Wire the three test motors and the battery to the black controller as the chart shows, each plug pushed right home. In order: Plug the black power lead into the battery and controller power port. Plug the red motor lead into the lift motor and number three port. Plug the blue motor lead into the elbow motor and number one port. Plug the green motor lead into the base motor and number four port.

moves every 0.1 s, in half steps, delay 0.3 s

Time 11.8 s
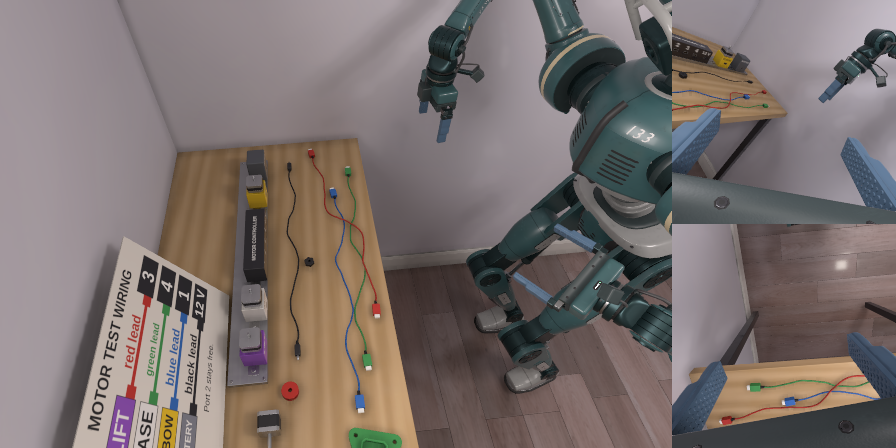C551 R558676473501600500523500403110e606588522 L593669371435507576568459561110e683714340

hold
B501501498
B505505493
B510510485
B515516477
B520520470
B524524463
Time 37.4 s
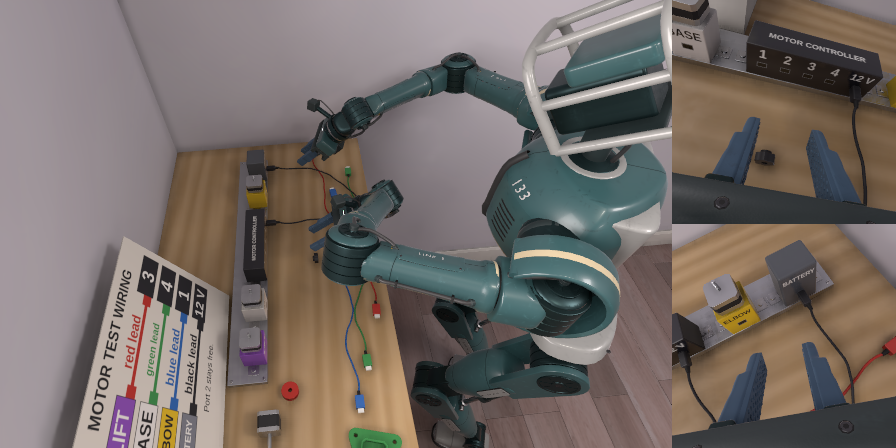C551 R477701473435575514521501598034e577657504 L485713412419559494492500600044e504645354

R517492483500508497500 L500512500
hold
hold
hold
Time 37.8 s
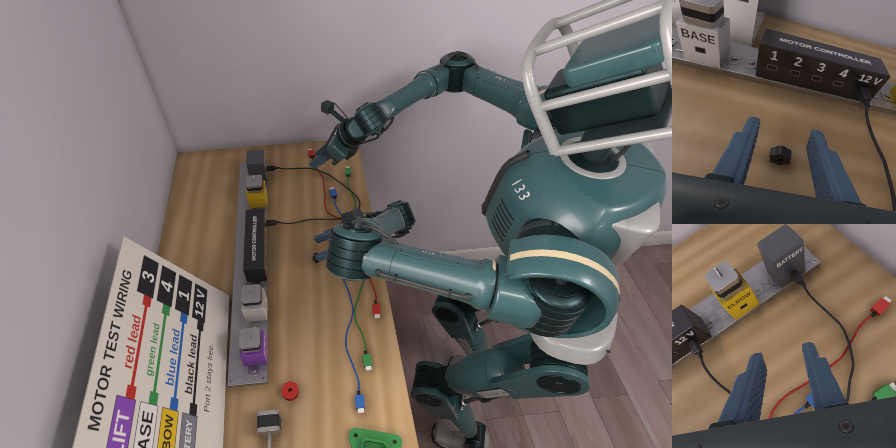C551 R485697466439576522534500594034e576656503 L487718410410544493492500600044e506651359

L495518503500498500500
L492534506500496500500
L492544506500496500500
L493540505
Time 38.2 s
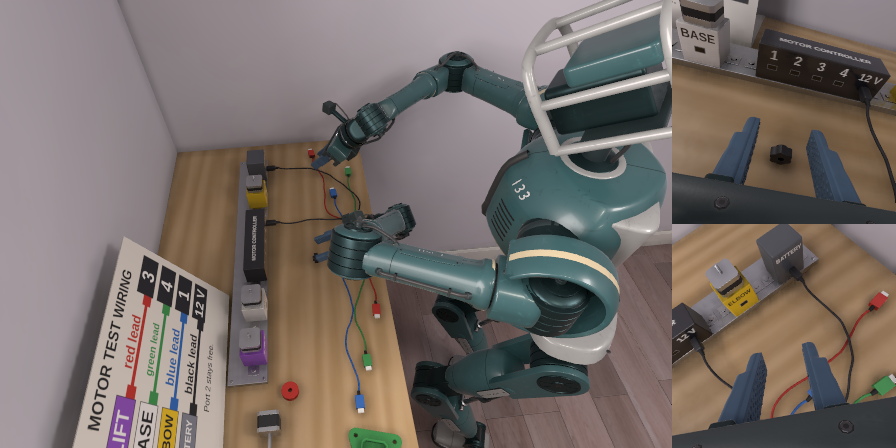C551 R486697465440577523535500593034e575656503 L487719410410543493492500600044e506651360

L493532502
L496524499
L497514500500500500500
hold
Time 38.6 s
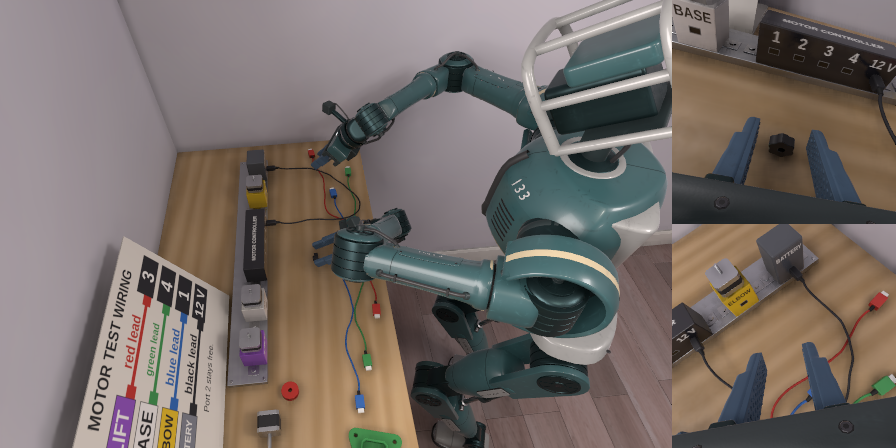C551 R486697465440577523535500594034e575656503 L485727411410542491490500599044e508657362

hold
hold
L500498500500500500477
hold
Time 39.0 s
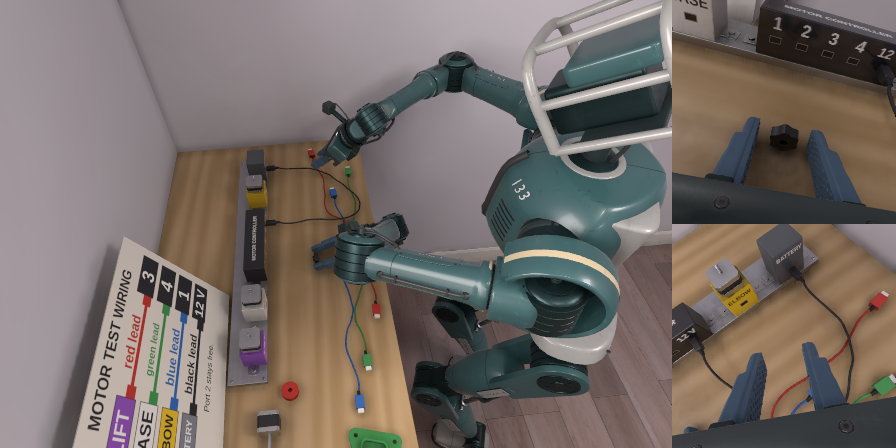C551 R486697465440577523535500594034e575656503 L485730412410542491490500599044e509660363

hold
hold
hold
hold
L500500500500500500495
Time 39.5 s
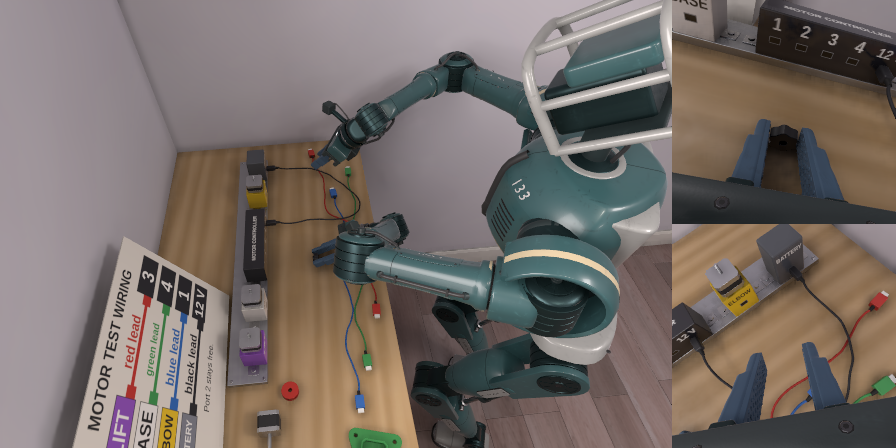C551 R486697465440577523535500594034e575656503 L485730412410542491490500599025e508660363

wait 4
L499492499504496493500
L496482499506494484500
L491480498510490477500e486472474
L491484498512490471500e485474468
L491490498515488468500e485478460
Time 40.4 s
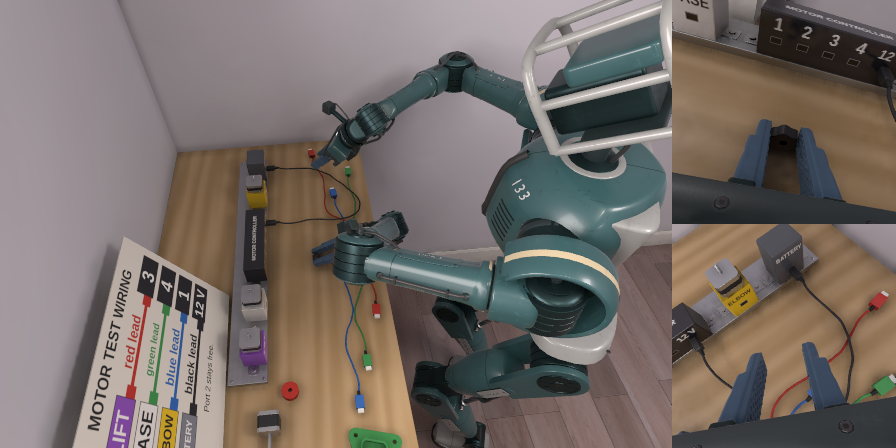C551 R486697465440577523535500594034e575656503 L485729411412546490488499599024e508659362

L489494498515488468500
L491498498515488468500
L490496499515488468500
L490494499515488468500
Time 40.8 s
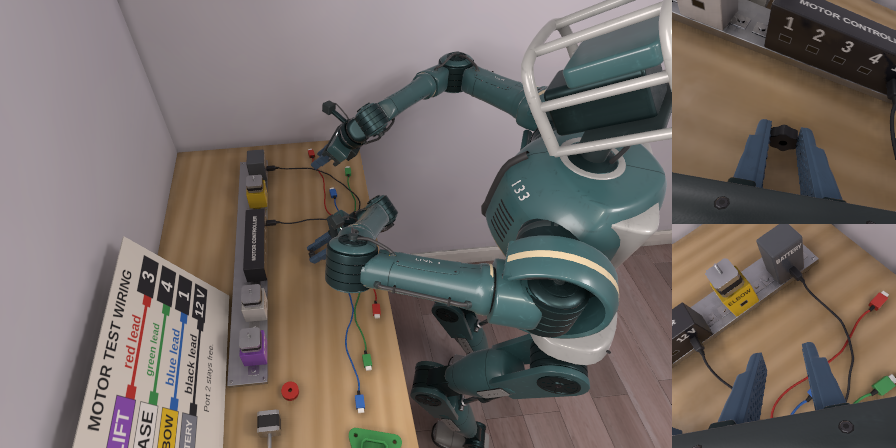C551 R486697465440577523535500594034e575656503 L483726411424564488479494598024e505654355

L490494499515488468500
L493496499515488468500
L493498499515488468500
L492502501515488468500
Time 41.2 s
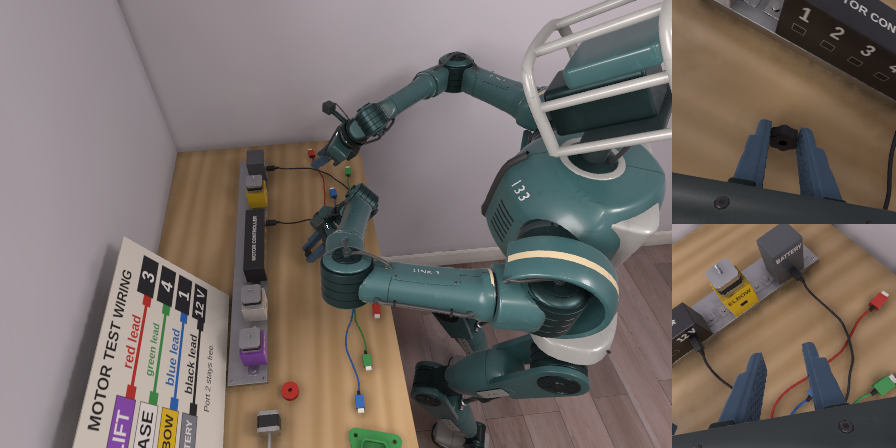C551 R486697465440577523535500594034e575656503 L481725411442581490469490594024e503652347

L492506501515490468500
L491508498514490469500
L491508498514488469500
L493508499515488468500
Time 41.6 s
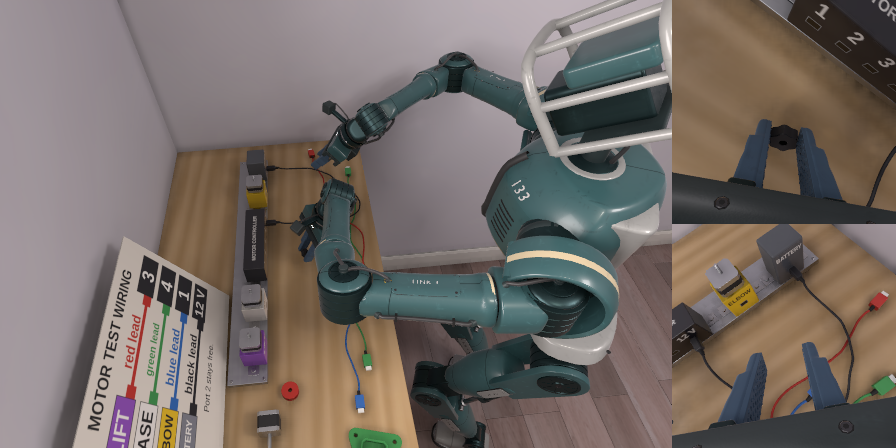C551 R486697465440577523535500594034e575656503 L479725411464593495458489590024e502653341

L491508498514488467500
L490508499515488468500
L492508501514488469500
L492506501512488471500
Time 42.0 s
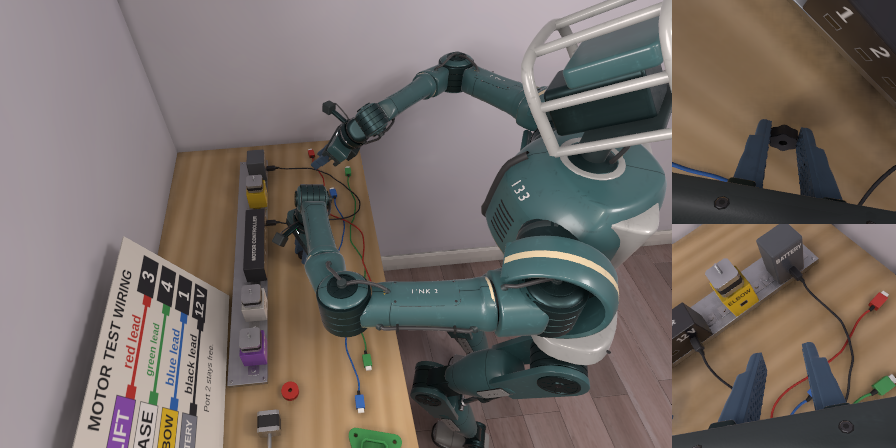C551 R486697465440577523535500594034e575656503 L477726410487599502448491585024e502656337

L493504499511490472500
L494506500510492477500
L496510499509494481500
L497516500506496490500
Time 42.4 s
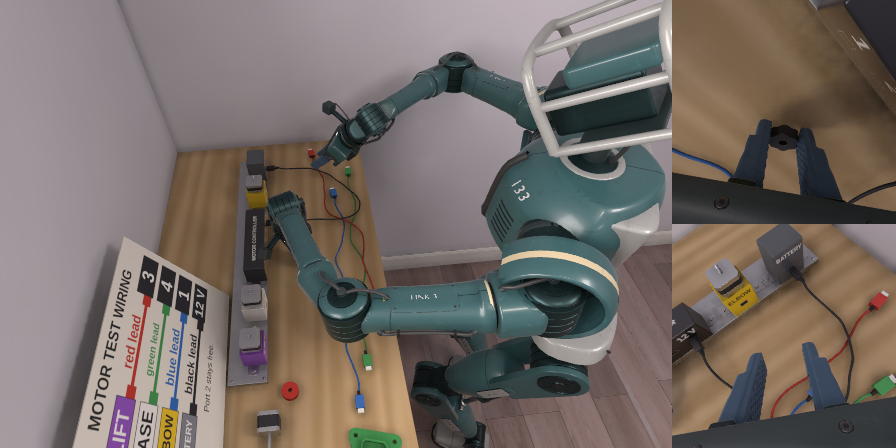C551 R486697465440577523535500594034e575656503 L475728411509599511439497580024e503661337

L499522499
L500516500
hold
hold
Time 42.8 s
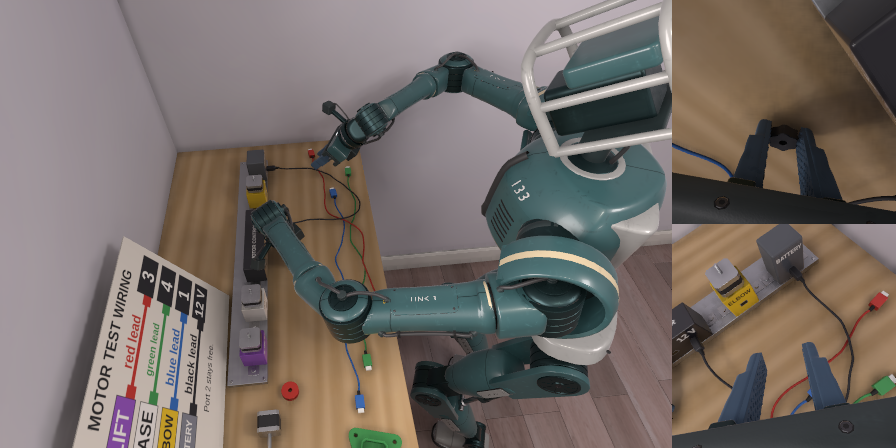C551 R486697465440577523535500594034e575656503 L475730410520597517436500577024e503664338

L500502500499500499516
hold
hold
hold
hold
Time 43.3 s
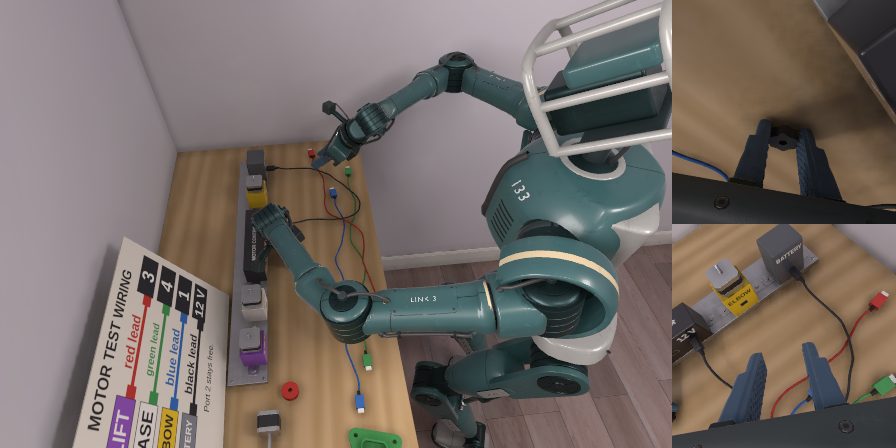C551 R486697465440577523535500594034e575656503 L475732410520597517436500577025e504665338

hold
L501482501
L503454503
R501500501 L508434497496500507500
L518436486485500516500
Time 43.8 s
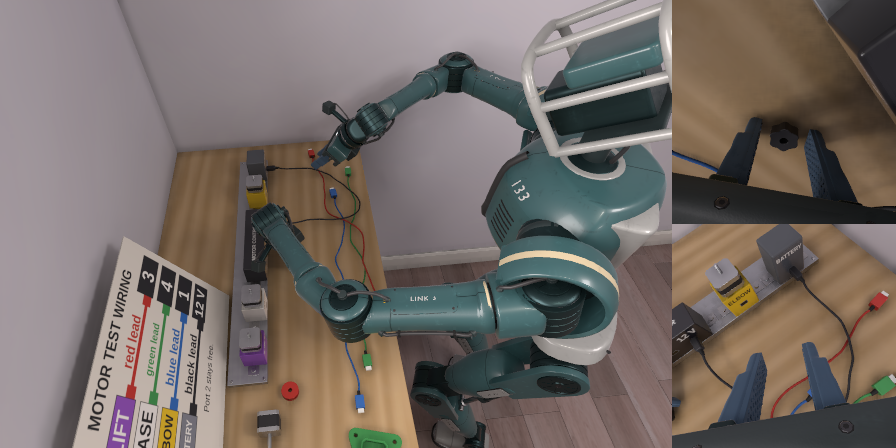C551 R486697465440577523535500594034e575656503 L475732410520597516436500577040e504665339

L524450479479498524500
L527464476476498527500
L528472474476500527500
L527472473476500527500
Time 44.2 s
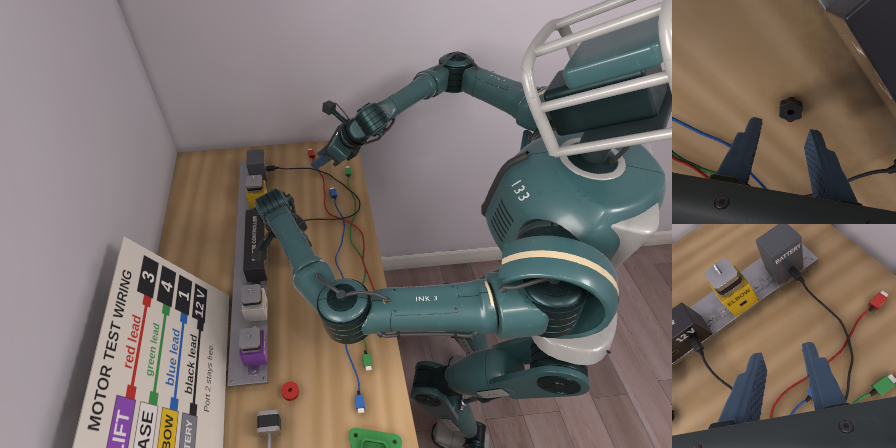C551 R486697466440577523535500594034e575656503 L476721409514598512436500577040e502658335

L525472474475500528500
L527472476475500528500
L530472476475500528500e501462514
Re500494500 L528472474475500526500e503462518
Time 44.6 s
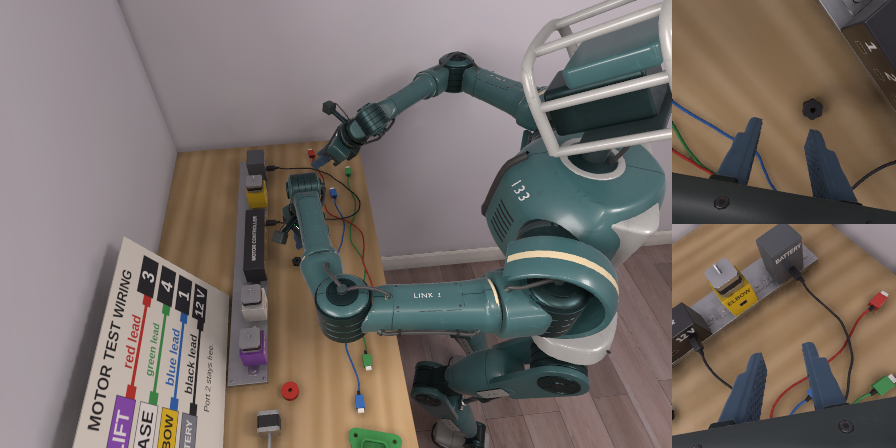C551 R486697466440577523535500594034e575656503 L482714404494600496436499577040e502651333

L526472477476500524500
L523476480479500524500
L520480483483500519500
L516484485485500514500e504478520
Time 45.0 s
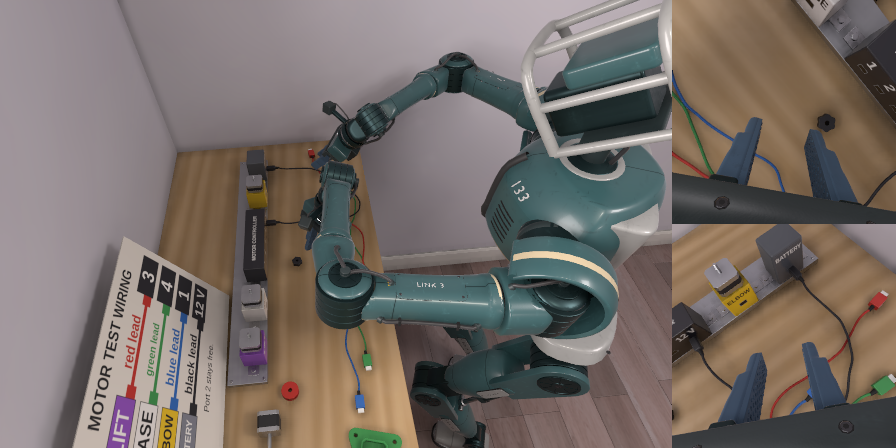C551 R486697465440577523535500594034e575656503 L488708398473594479436499577040e502643335

L509488490491500510500e504478514
hold
hold
hold
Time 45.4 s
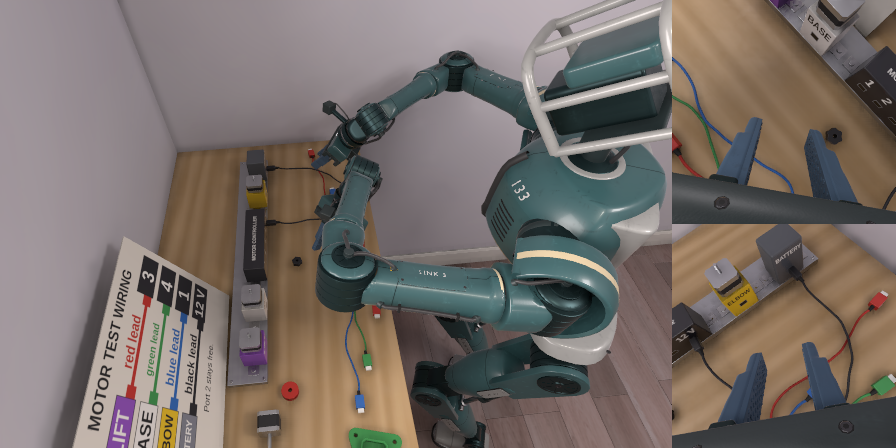C551 R486697466440577523535500594034e575656503 L492703395460585467436500577040e502638340

hold
hold
B499500501
B495498511
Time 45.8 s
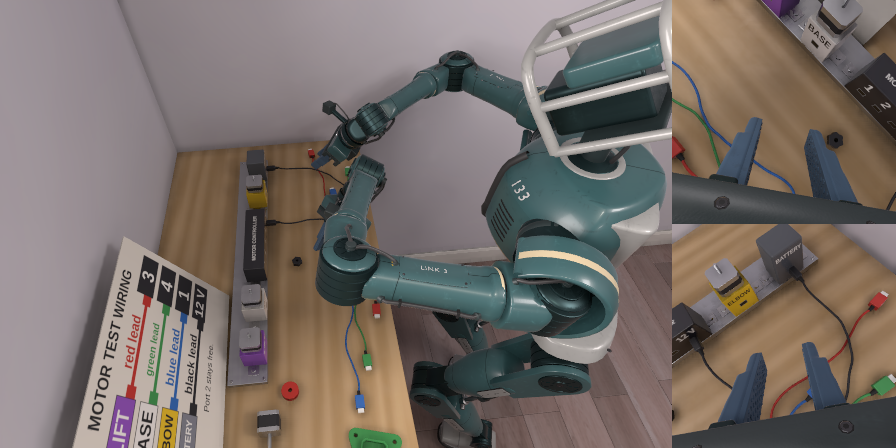C551 R486697466440577523535500594034e575656503 L492703394458584466436499577040e503637341

B487495527
B479491545
B473489557
R501498499 B471488561
B473489557
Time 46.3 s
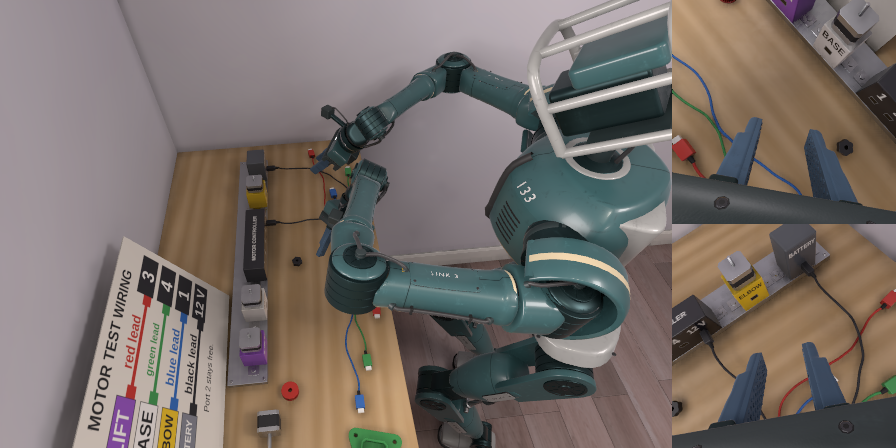C551 R485697459439577520531500595034e573656502 L495703388460584463432500574040e506637337

B479491545
B487495527
hold
hold
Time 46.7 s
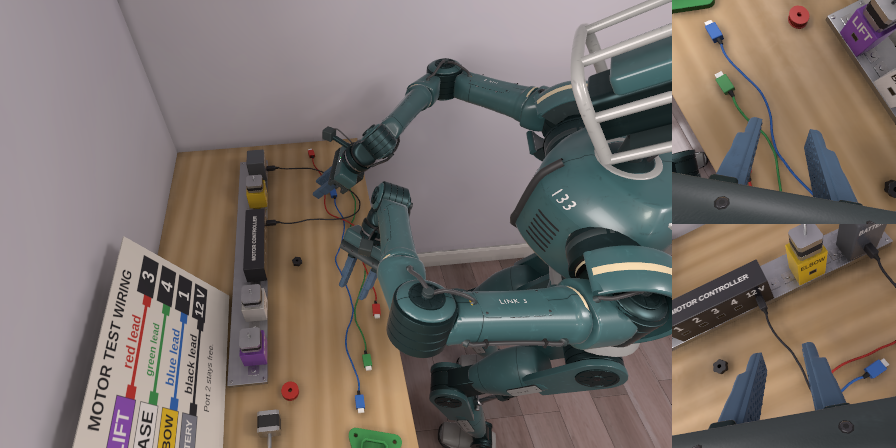C551 R487697437436577509514500599034e566656494 L509703369466584457421499561040e528637321

hold
hold
hold
hold
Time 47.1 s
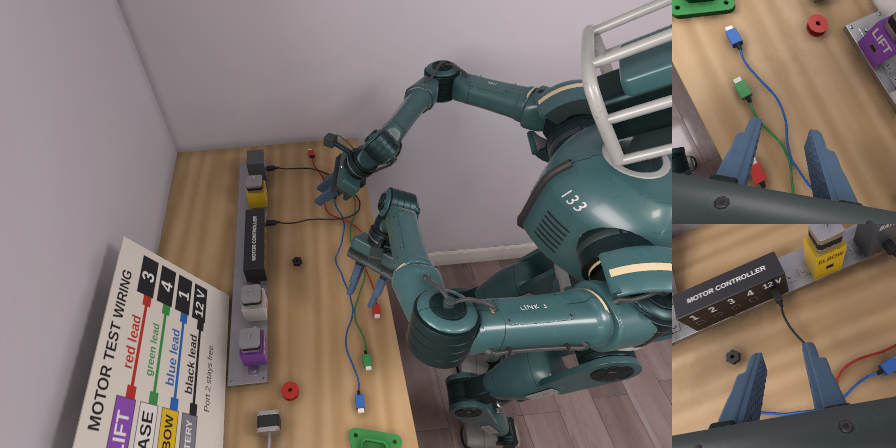C551 R487697434436577507511500599034e564656492 L511703366467584456419499559040e534637317

R495504527500510500500 L503506503500498500500
R492508557501522501500 L507512507499498501500
R488510580501532501500 L509516508497496500500
R488512589501536501500 L510516509497496500500
R487512596500538503500 L512518508497494503500
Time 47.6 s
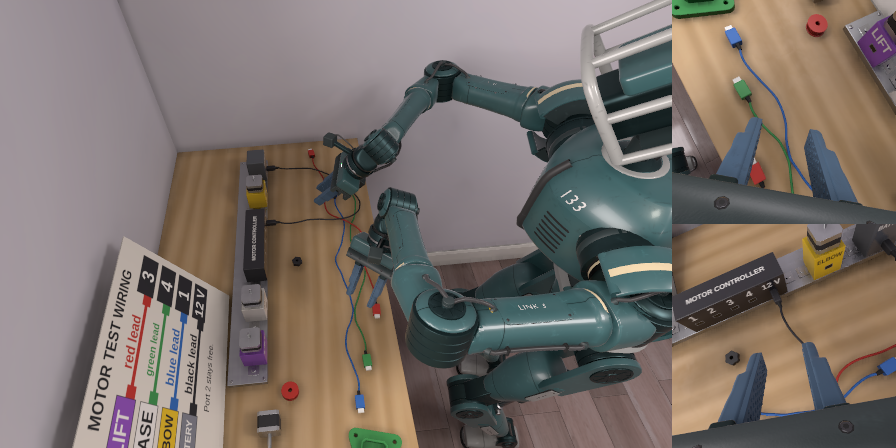C551 R487697436436577509514500599034e565656493 L511703366468584456419499559040e534637317

R487512596502538504500 L513520509497494503500
R487512596503540503500 L513520512496494502500e497506524
R489512594501538501500e506498505 L513522512497494500500e499500528
R490512596501538501500e504496504 L513522512497494500500e500496527
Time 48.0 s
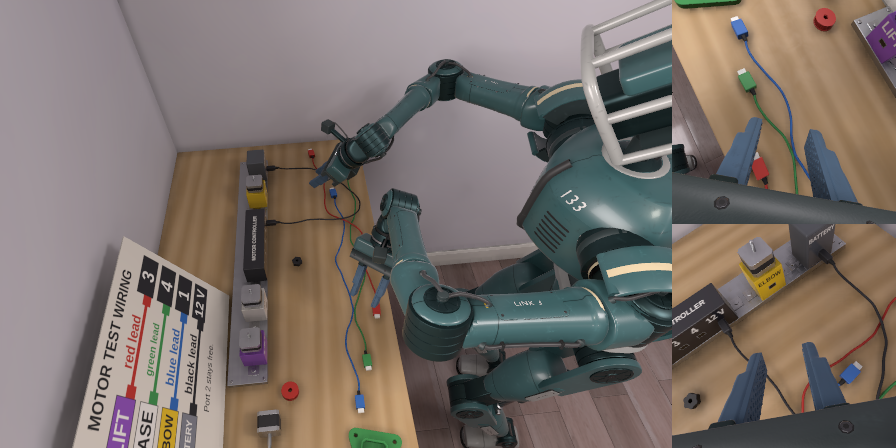C551 R485700454440576525537499593034e568657496 L514707368468583454417500556040e534639321

R490512596503538503500 L512520511499494501500e499502526
R490514593503538503500 L512518511497496503500e500504524
R490512593501538501500 L512518511499496501500
R490512593501538501500 L510516509497496500500
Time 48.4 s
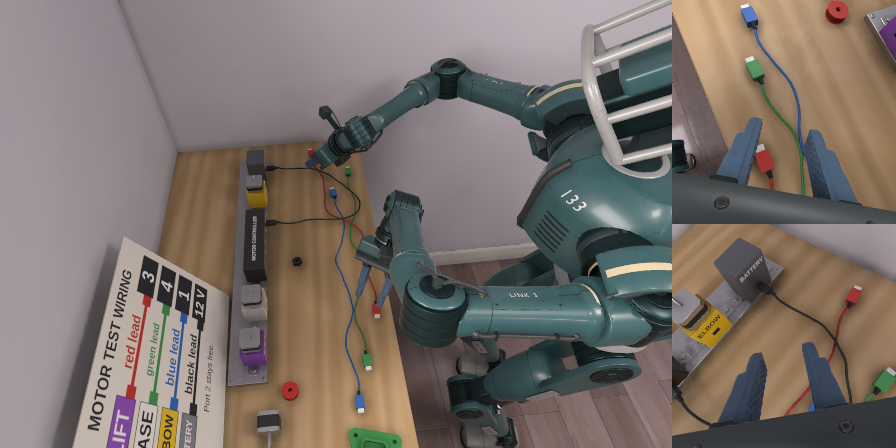C551 R482702474448574542562499579034e570657497 L517711370470581450415500552040e533640326

R491512591503538503500 L509514508497496500500
R494524583503538503500 L510516506499496501500
R494534570503538503500 L509514505499496501500
R496544547500534503500 L506512505
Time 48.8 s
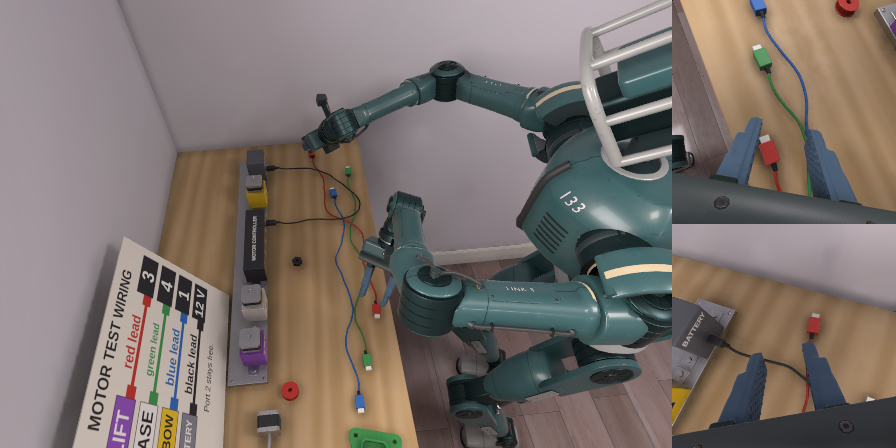C551 R480705494461573556581499558034e569659496 L519715372470580448413500550040e533642331

R498550530500528503500 L506510505497498500500
R500546518501522501500 L506510505
R499536513501518501500 L506508505499498501500
R500520506 L503506503
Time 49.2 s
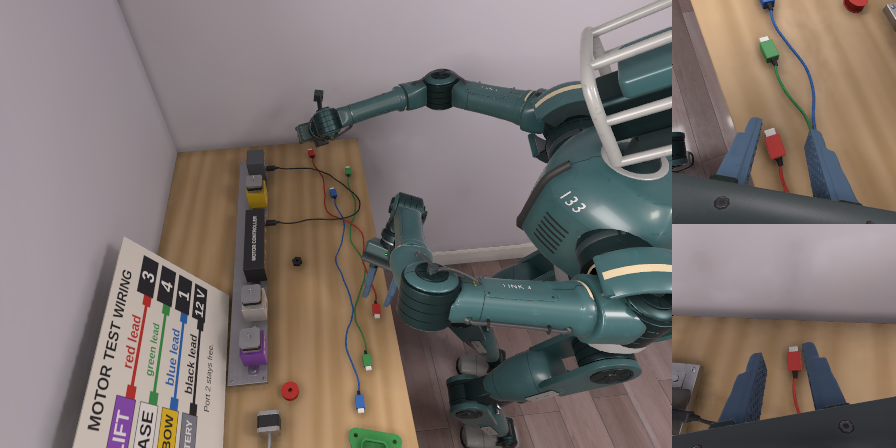C551 R479711509476572566594499534034e564662491 L521718374471579446412500547040e533644333

L501502501500498500500
hold
hold
R496520502 L499520499
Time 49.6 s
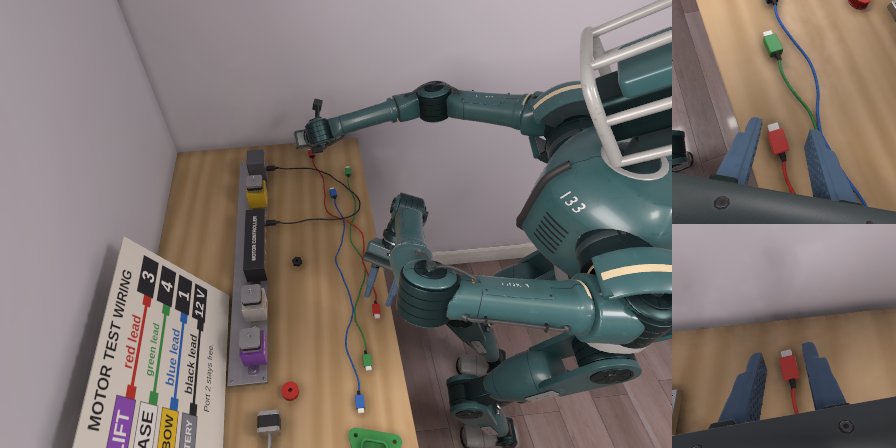C551 R479719512485571569598500522034e561665485 L522719375471578445411500546040e533645336

R495540503 L497538497500502500500
R496552502 L497548497
R497548503 L497546497
R499538501 L500538500
